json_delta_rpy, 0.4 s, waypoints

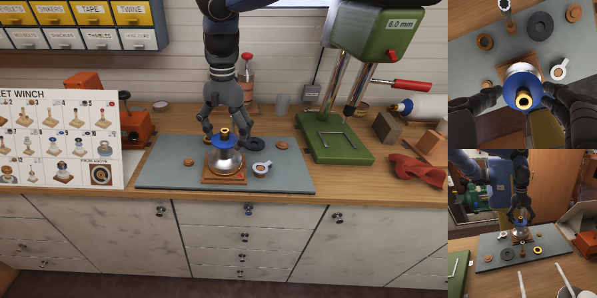R 619 79 149, 0 -2 -100, -32 -95 2, 75, tips 0 -49 177, 15 48 178, -15 49 178. Camera 140 10 499, 77 11 -63, 14 -99 0

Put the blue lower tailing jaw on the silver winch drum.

{"arm": {"position": {"x": 0.0, "y": 0.0, "z": 1.6}, "grip": 0.57, "thumb": {"thumb_x": 0.0, "thumb_y": -6.6, "thumb_z": -0.1}, "index": {"index_x": 0.0, "index_y": 6.4, "index_z": -0.1}, "middle": {"middle_x": 0.0, "middle_y": 5.9, "middle_z": -0.1}}}
